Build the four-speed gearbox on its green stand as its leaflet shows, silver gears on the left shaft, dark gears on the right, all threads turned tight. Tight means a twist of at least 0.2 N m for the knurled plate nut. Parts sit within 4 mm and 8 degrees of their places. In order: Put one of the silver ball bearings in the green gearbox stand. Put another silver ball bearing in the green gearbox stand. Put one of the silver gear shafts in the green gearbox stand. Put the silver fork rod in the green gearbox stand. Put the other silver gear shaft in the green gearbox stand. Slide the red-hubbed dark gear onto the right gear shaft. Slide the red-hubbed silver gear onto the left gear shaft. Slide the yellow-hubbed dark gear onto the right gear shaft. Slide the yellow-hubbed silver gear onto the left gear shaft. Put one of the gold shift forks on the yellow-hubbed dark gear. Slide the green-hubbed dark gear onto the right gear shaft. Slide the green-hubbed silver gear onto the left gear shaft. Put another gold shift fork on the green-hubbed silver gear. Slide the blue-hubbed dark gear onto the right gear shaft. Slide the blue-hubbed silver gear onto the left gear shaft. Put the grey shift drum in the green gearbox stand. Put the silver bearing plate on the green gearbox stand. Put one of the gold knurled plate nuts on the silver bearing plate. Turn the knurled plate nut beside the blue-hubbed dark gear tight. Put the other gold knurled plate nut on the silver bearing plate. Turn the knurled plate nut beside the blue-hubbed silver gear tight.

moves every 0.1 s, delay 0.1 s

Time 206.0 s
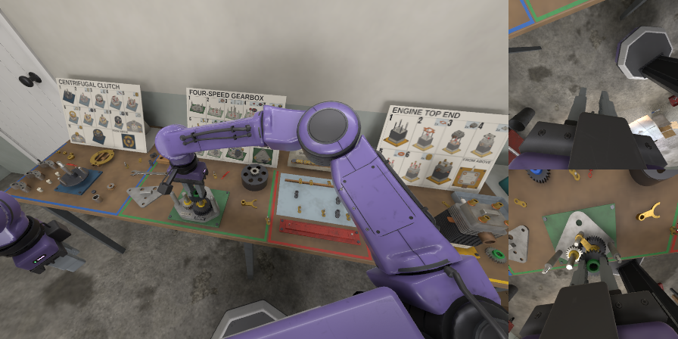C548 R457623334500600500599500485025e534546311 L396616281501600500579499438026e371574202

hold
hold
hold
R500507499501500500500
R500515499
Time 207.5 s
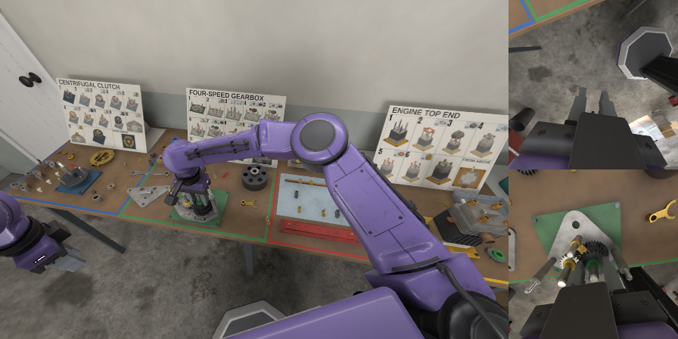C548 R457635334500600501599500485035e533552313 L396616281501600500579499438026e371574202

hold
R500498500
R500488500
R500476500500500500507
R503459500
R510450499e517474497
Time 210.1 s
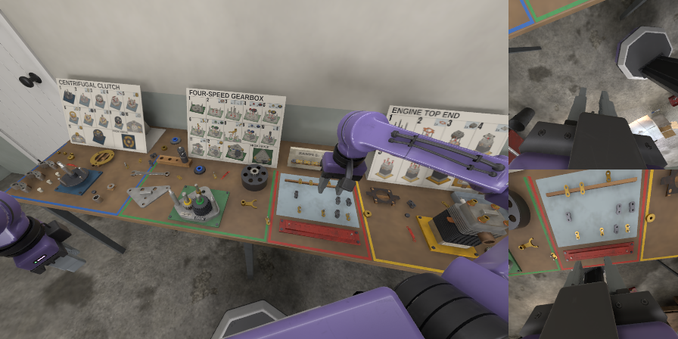C548 R561610327499600501599502487040e628563276 L396616281501600500579499438026e371574202

R546498494
hold
R507501499
hold
hold
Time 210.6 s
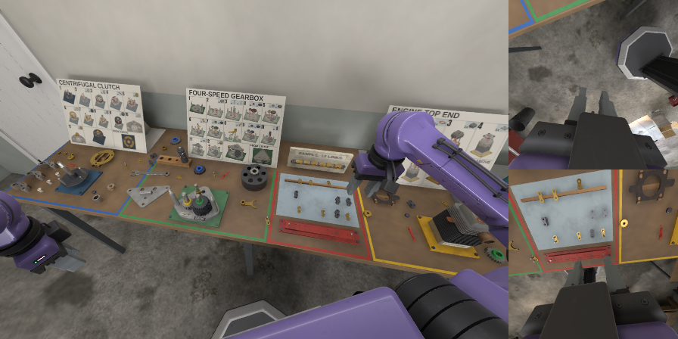C548 R579609325500600500599500488040e631581265 L396616281501600500579499438026e371574202

R523498494500499500500
R546496489e502522468
R563495484e503521454
R567495482e503508453
R568495481e501500456
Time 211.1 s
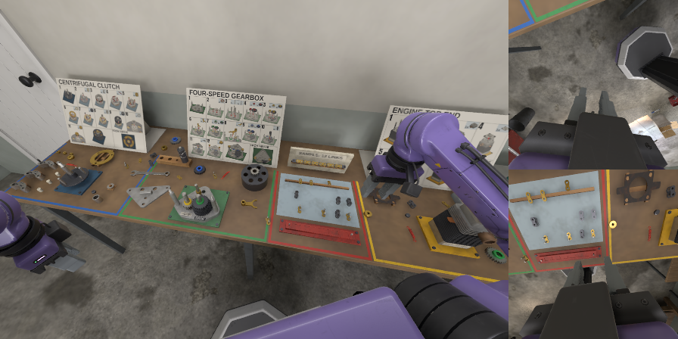C548 R591608322499600501599501489040e632587256 L396616281501600500579499438026e371574202

R567495482e500496459
R568495482499500499500e500490461
R568495482e499488467
R568495481e499486471
R567494481500499499500e498487476
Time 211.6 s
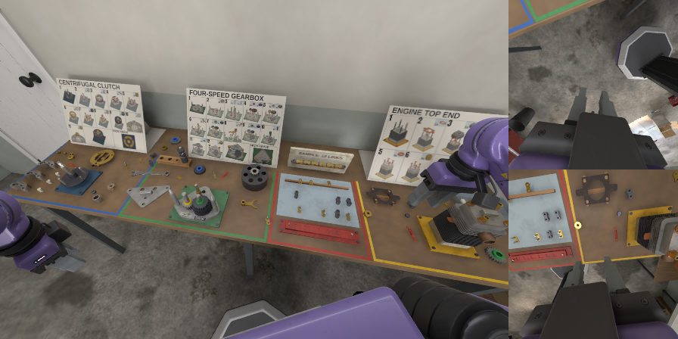C548 R623606313499600500599501489040e632584236 L396616281501600500579499438026e371574202

R568495481e498486479
R568496482e499485485
R568498482e500484490
R568499482e501485495
R568499481e501491500
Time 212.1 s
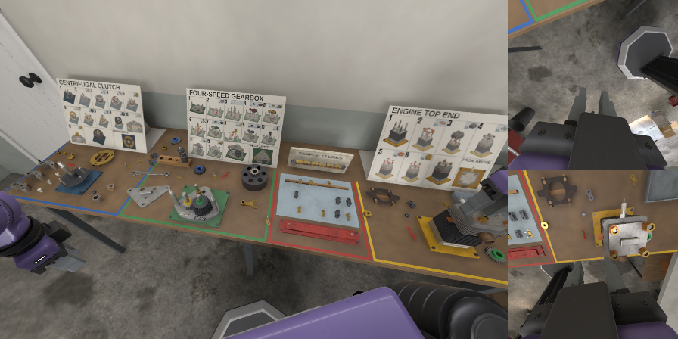C548 R652604305499600500599501490040e631578230 L396616281501600500579499438026e371574202

R567499481500499499500e502493506
R567497482e504495515
R564498483
R553514486
R540534489
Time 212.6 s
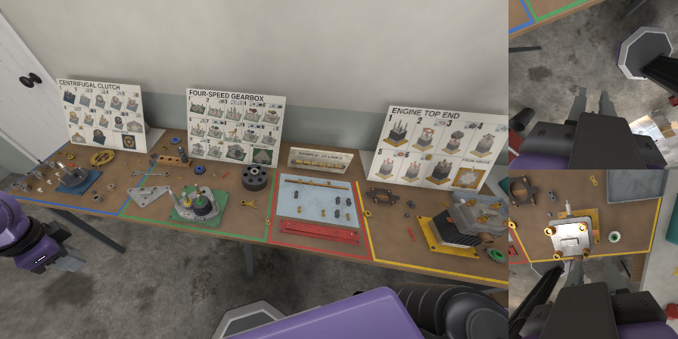C548 R678604298499600500600501491040e632576234 L396617281501600500579499438026e371574202

R528553492
R523561493
R519563494e497524504
R516560495e497523506
R511549497
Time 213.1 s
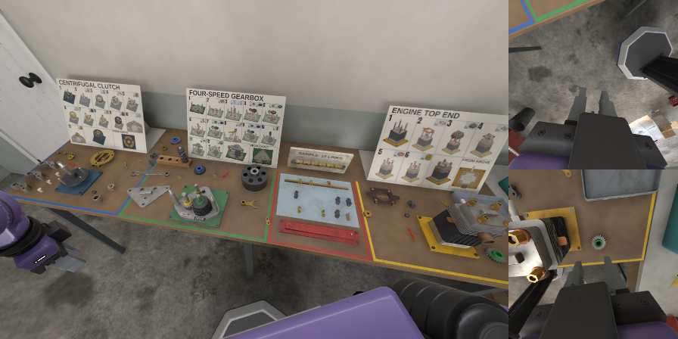C548 R692624294499600500600501491040e632584238 L396616281501600500579499438026e371574202

R506536498
R503521499
hold
R500502500
R500500500500500500500
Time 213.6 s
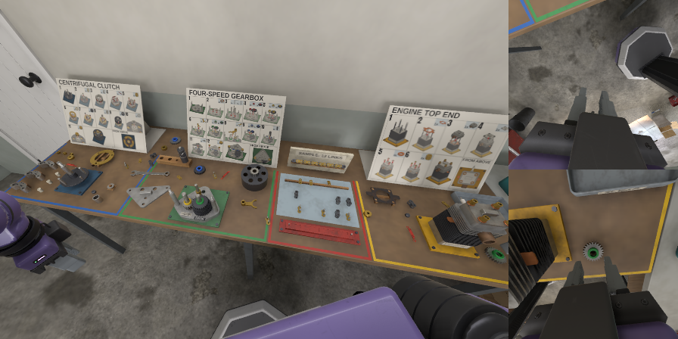C548 R695639293500600500600500491040e631589239 L396616281501600500579499438026e371574202

hold
R500500500
R500501501
R500508501
R500516502
R500523502
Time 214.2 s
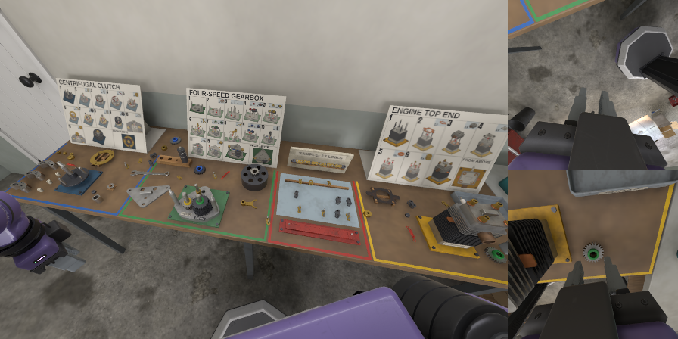C548 R695640294500600500600500491040e631589239 L396616281501600500579499438026e371574202

R501524502
R500522501
R500518500500499499500
R500512500
hold
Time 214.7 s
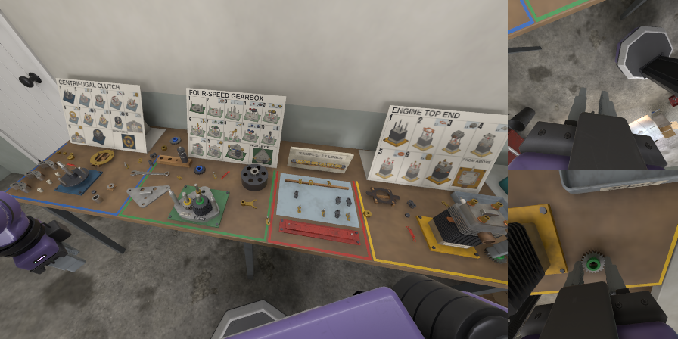C548 R695650294500600500600500491040e631590241 L396616281501600500579499438026e371574202

hold
hold
R500499499500500500460
hold
hold
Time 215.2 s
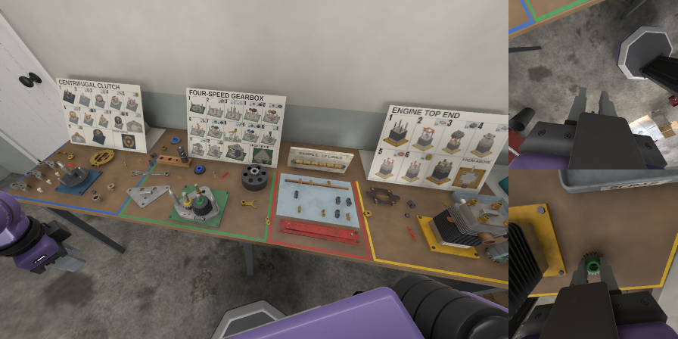C548 R695651294500600500600500492025e631591241 L396616281501600500579499438026e371574202

hold
R499498500
R499489500e500501500
R500477500e501497499
R500461500e502492498
R499448501e504485498
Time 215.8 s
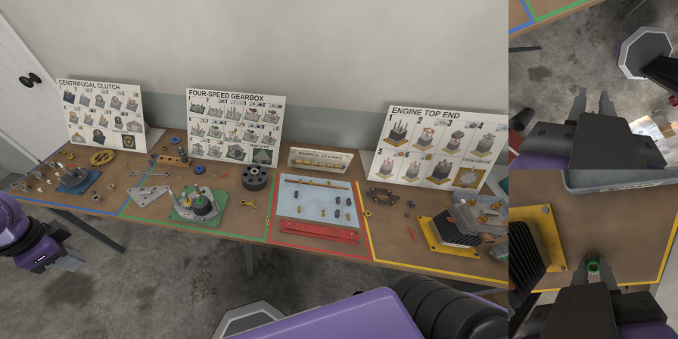C548 R695644294500600500600500491025e631590240 L396616281501600500579499438026e371574202

R494439502e504484497
R489436503e504483497
R484435504
R482435505
R480435506
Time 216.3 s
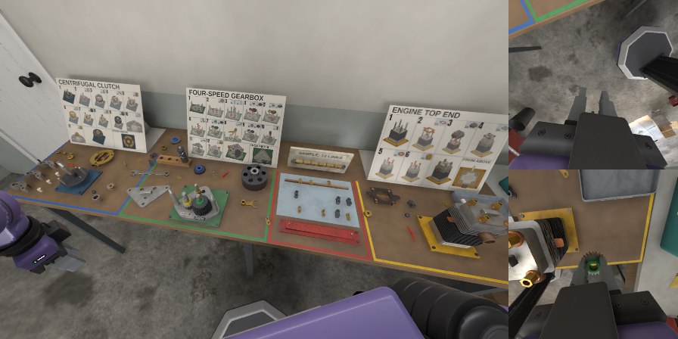C548 R691620295501600500600499491025e632584238 L396616281501600500579499438026e371574202

R478440506
R469458509e500474489
R458480512500499501500
R446495515
R439500516
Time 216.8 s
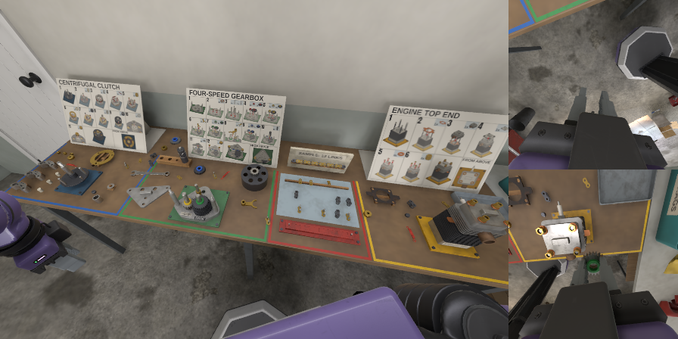C548 R676601299501600500600499492025e632573233 L396616281501600500579499438026e371574202

R435500517500499501500
R433500517e498492491
R433500518e499494496
R433501518
R434503518500499501500
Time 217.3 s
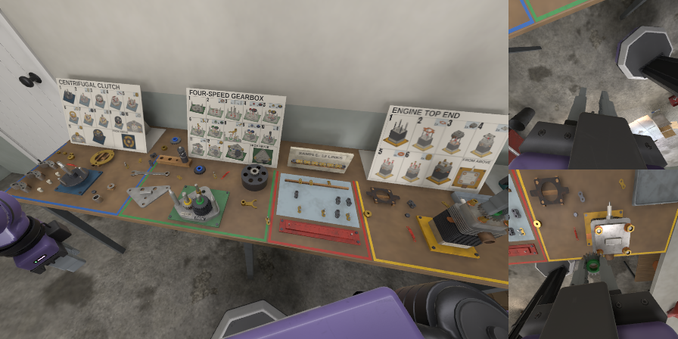C548 R650601306501600500600499493025e631570228 L396616281501600500579499438026e371574202

R434504517
R434505517
R434505517500499501500
R433505518
R434505518e505498532
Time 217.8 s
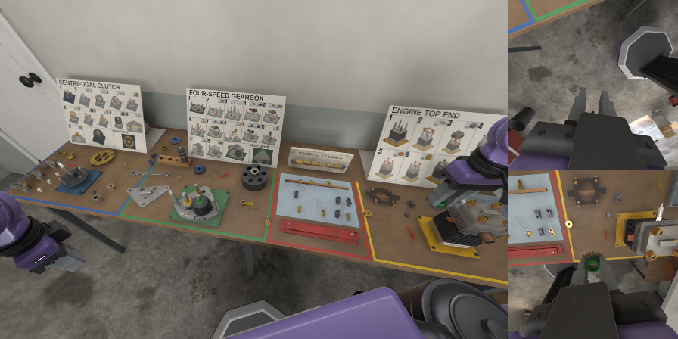C548 R622603314501600500600499494025e632567232 L396616281501600500579499438026e371574202

R434505518500499501500e505503537
R437505516
R456503511500499501500
R477501505
hold
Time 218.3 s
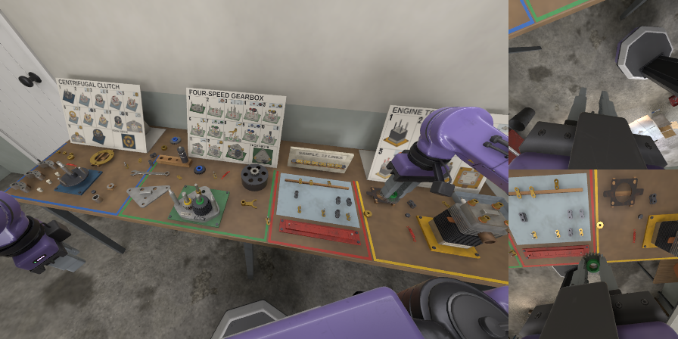C548 R597604320501600500600499496025e634566247 L396616281501600500579499438026e371574202

hold
hold
R478501507
R455503512500499500500
R437504515
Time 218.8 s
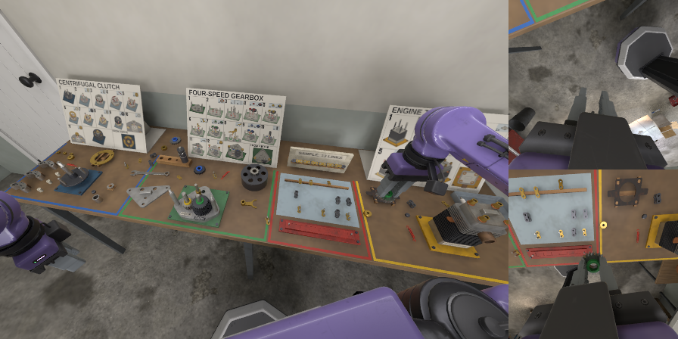C548 R593605322500600500600500496025e634566249 L396616281501600500579500438026e371574202

R434504515
R433504512
R433504509500499501500
R433504507
R433504506
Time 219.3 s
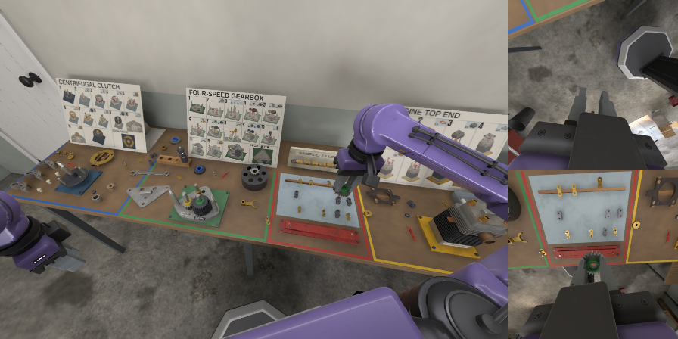C548 R564607327501600499600499497025e629568274 L396616281501600500579499438026e371574202

R433504505501499500500
R433504505
R432504505501499501500e456504551
R432504505e451505547 Le500498500
R432504505500499501500e448504543
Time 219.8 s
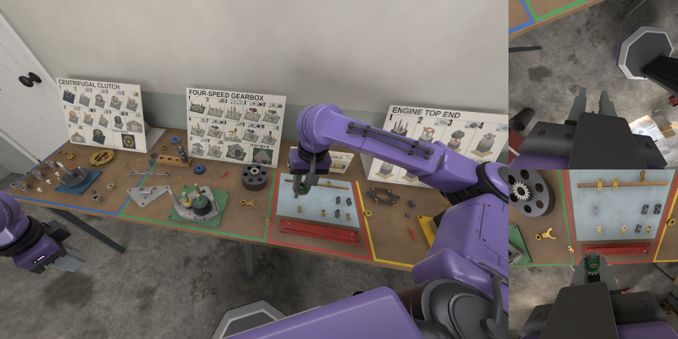C548 R535609330501600499600499498025e614569299 L396616281501600500579500438026e371574202

R433504505e444501538
R433505505501499501500e441501533
R433504505501499501500e442502527
R433504505e438501523
R433504505501499501500e436501518
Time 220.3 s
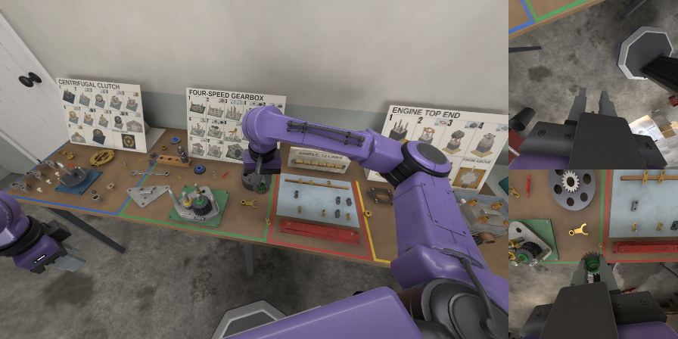C548 R503612332501600499600499500025e584571317 L396616281501600500579499438026e371574202

R433504505e437502512
R433504505501499501500e435501508
R433504505e434502502 Le500497500
R433505505501499501500e432502497
R433503506501499501500e432502491
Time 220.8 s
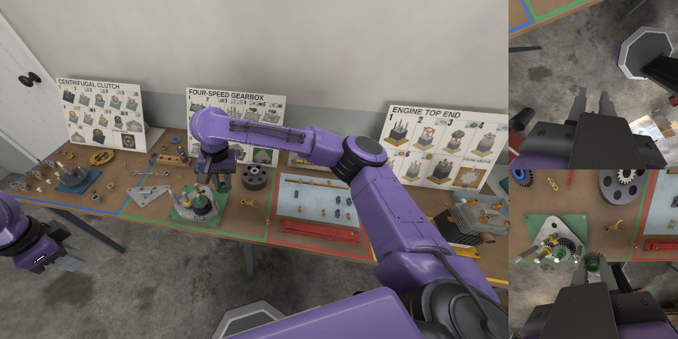C548 R476613334501600499600499501025e561571321 L396616281501600500579499438026e371574202

R433505505e431501485
R436506505501499501500e432501479
R442507505e437501474 Le500499500
R459512504
R477517502
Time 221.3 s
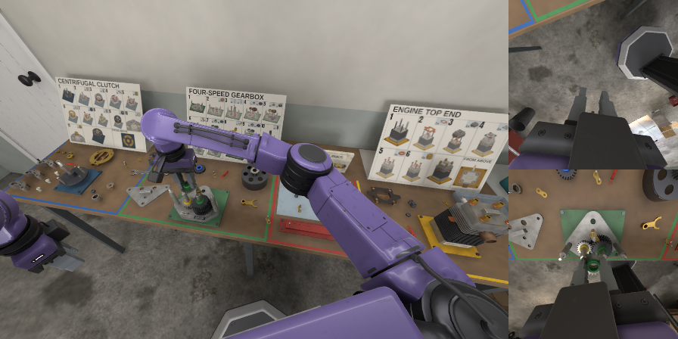C548 R449615336501600499600499502025e530571314 L396616281501600500579499438026e371574202

R492515502
hold
hold
hold
hold
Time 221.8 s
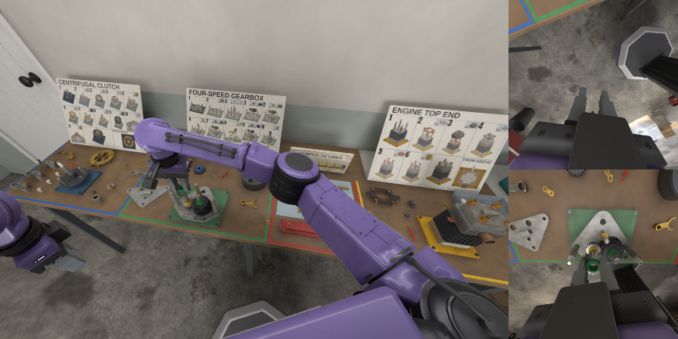C548 R445620337500600500600500502025e524573310 L396616281501600500579499438026e371573202

hold
R501500500
R500501499500499500500
R500501498
R500502497
R500503498
R500504499
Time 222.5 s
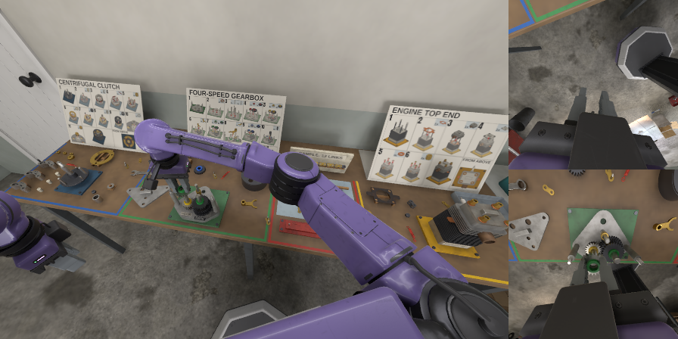C548 R445621336500600500600500503025e524574310 L396616281501600500579499438026e371573202

R500504500
R500504500
R500505500
R501505500
R501505500
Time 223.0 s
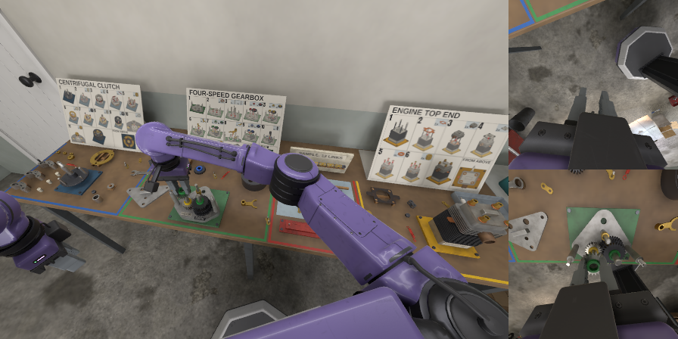C548 R445623336500600500600500503025e524574310 L396616281501600500579499438026e371573202

R501505500
hold
hold
hold
R500508499
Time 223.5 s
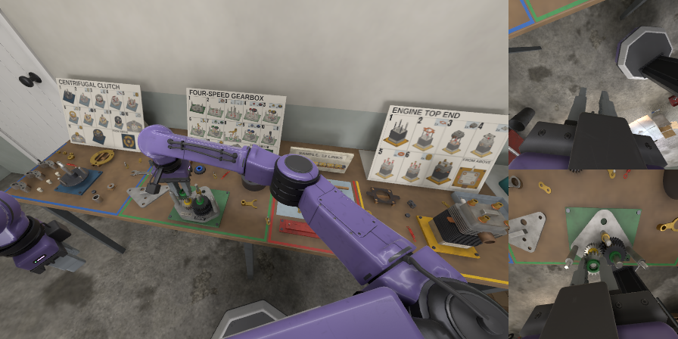C548 R445625336500600500600500503025e524575310 L396616281501600500579499438026e371573202

R500516499e498510499
R500521499e498514498
R500518500500500500500
R500514500
R500510500
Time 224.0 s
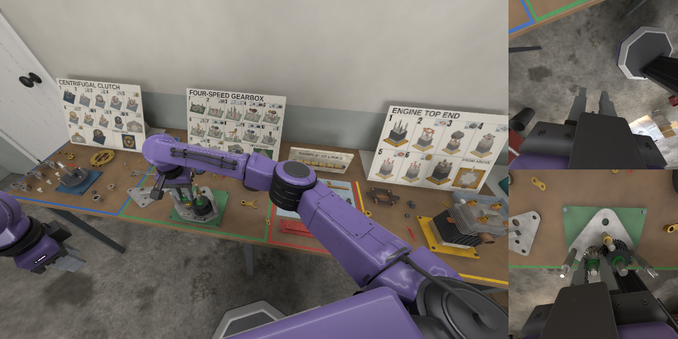C548 R445633336501600500600499503025e524580309 L396617281501600500579499438026e371573202

R500508500
R500507500
hold
hold
hold
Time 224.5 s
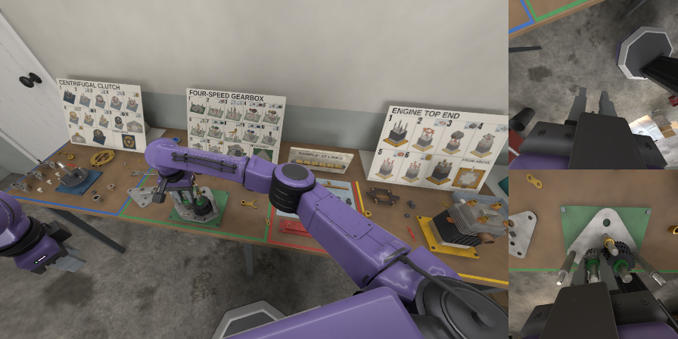C548 R444635336500600500600500503025e524581309 L396617281501600500579499438026e371573202

R501501500500500500510
R501501500500500500509
hold
hold
L504500503500498500506
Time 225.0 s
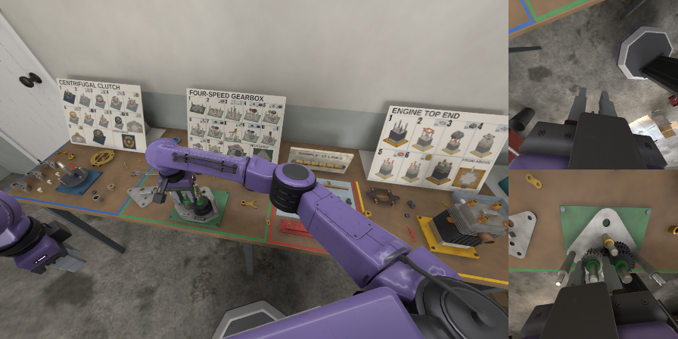C548 R445635336500600500600500503034e524581309 L396617281501600500579499438026e371573202

L511500507500494500500
R500494500 L522501514500489500500
R500483500 L532501520500483501500
R504468500 L540501525500479500500
R511455499e513482509 L543501527500477500500
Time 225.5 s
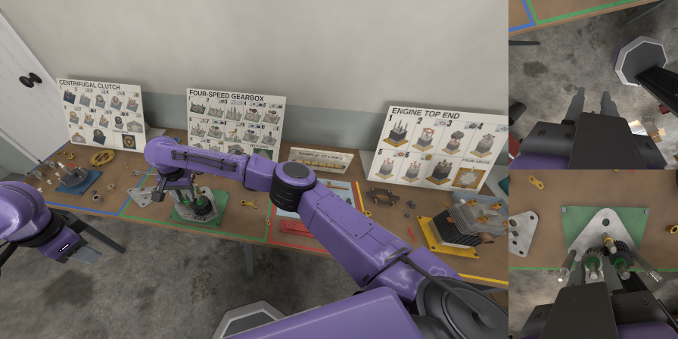C548 R445632336500600500600500503034e524580310 L404617286500600500587500450032e370569208

R527457498 L545501527500476500500
R546472496 L545501528500476500500
R562488495e564498525 L546501528501476500500
R570497494e572504520 L546500529501476499500
R571499494e572505513 L546501528501476499500
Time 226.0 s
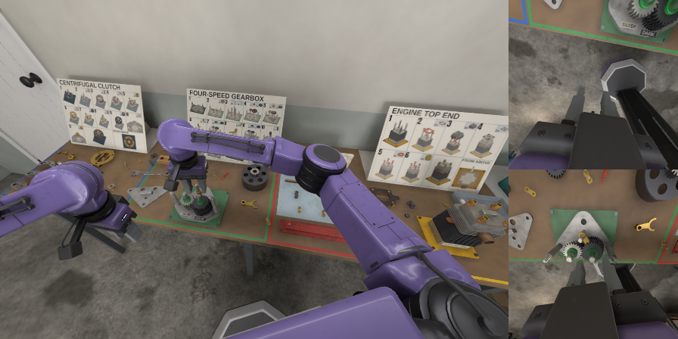C548 R461619335500600501600500503034e540574317 L423618298499600499599501484032e372554231

R570498493e569500507 L545500528501476499500
R570499493e568499501 L545501528501476500500
R571499493e567500495 L545501528501476500500
R571499493e568499489 L546501528501476499500
R571499493e567501483 L546501528501476499500
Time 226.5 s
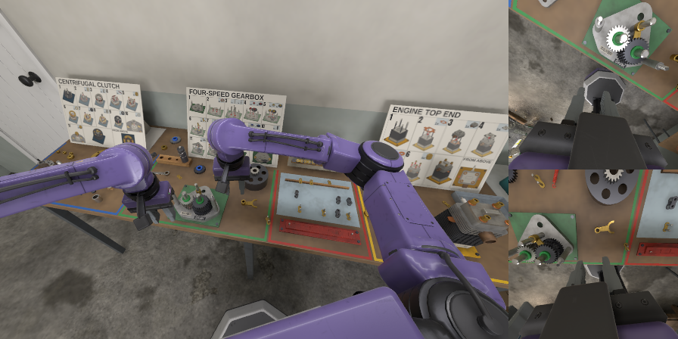C548 R491617332499600501600501503034e571575320 L443617311499600499598501521032e383544252

R570499493e565499478 L545501528501477499500
R570499493e564500472 L545501528501477500500
R570499493e563500466 L545501529501476500500
R571499493e560498460 L545501529501476500500
R571498493e556496455 L545502528501476499500
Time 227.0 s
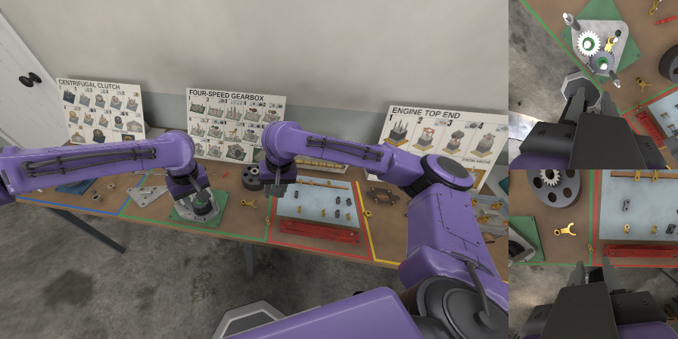C548 R525617329499600501600501503034e605575306 L464619324499600500582501557032e405538272

R570498493e553492450 L544506527501476499500
R570499493e548491445 L543513527501476499500
R570499493 L544522528500476500500
R569499493 L544531528500477500500e551522525
R567498494 L542537527501477500500e549527522
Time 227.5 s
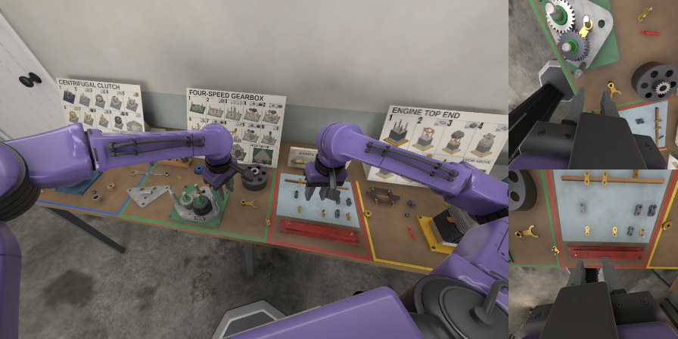C548 R555616326500600500600500503034e626571281 L484626336499600499557502582032e426541283

R559499495 L533538521501482499500e539528517
R545499495 L520534513502489499500e525523511
R529499496 L508524506
R514499498 L502513502
hold
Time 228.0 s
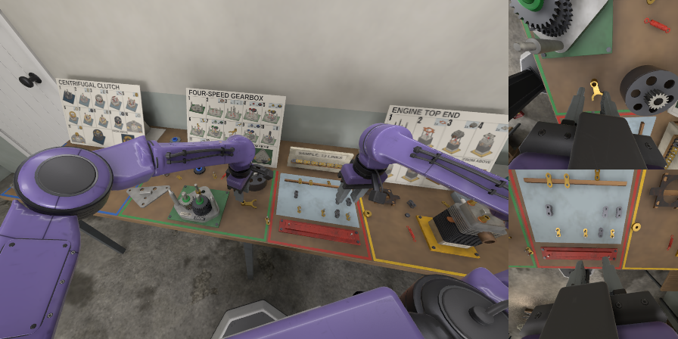C548 R573616324500600500600500503034e632567265 L493638341499600500543501591032e437550288

hold
L500500500500500500500
hold
L500505500
L500514501
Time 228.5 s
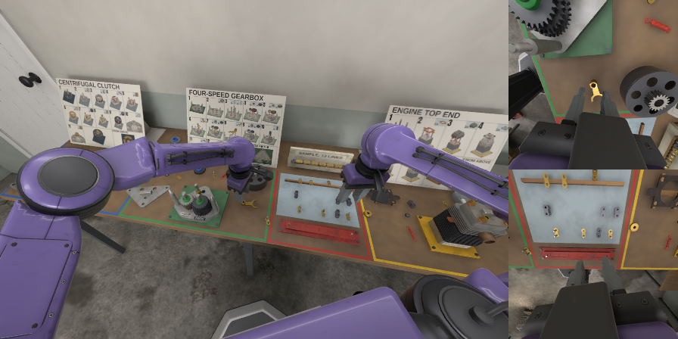C548 R574616324500600500600500503034e632567264 L493639342500600500543500591032e437550288

L501523501
L501527501
L501526500
L500523500e502515503
L500516499
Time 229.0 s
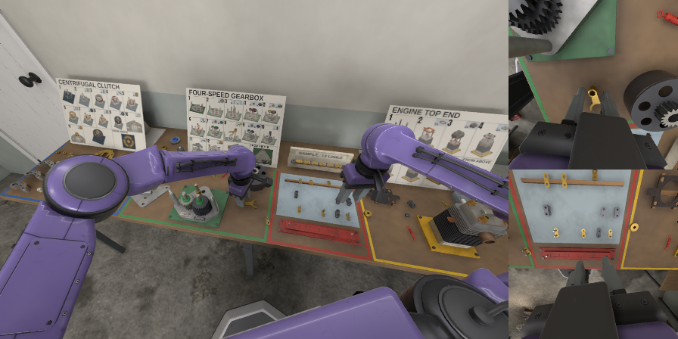C548 R574616324500600500600500503034e632567264 L493648342500600500543500591032e439555289

hold
hold
L500500500
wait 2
L500500500500500500468
hold
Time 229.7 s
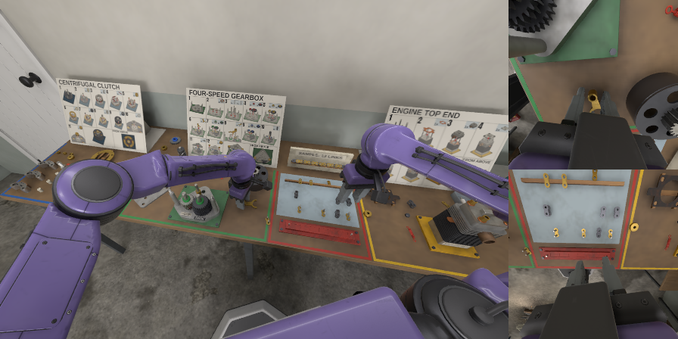C548 R574616324500600500600500503034e632567264 L493652342500600500543500590032e440558290

hold
hold
L500494500
L500483500
L498472500500503500500
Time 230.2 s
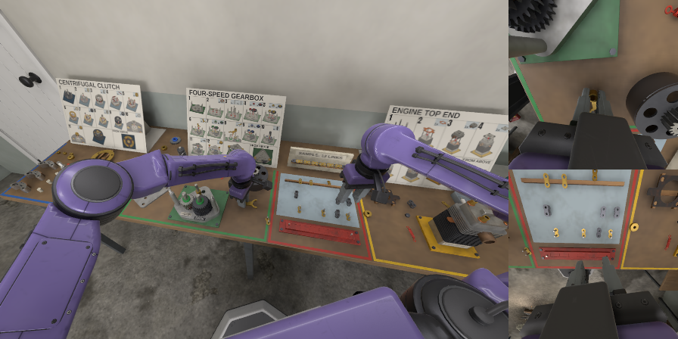C548 R574616324500600500600500503034e632567264 L493651342500600500543500591016e440558290

L495467500500508500500
L491469500500514500500e485487496
L488474501499518500500
L486478501499522500500
L485481501499523500500
